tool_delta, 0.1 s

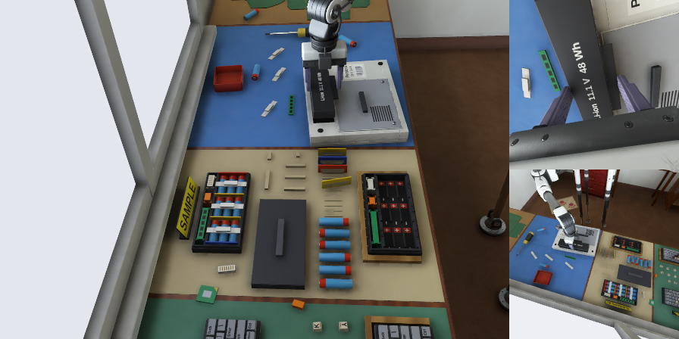R 120 842 1186, 0 100 0, 100 0 -1, 70. Base. Camera 1679, -5 69 72, 100 8 0

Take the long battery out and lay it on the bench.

R514509488500500501490 B500500500
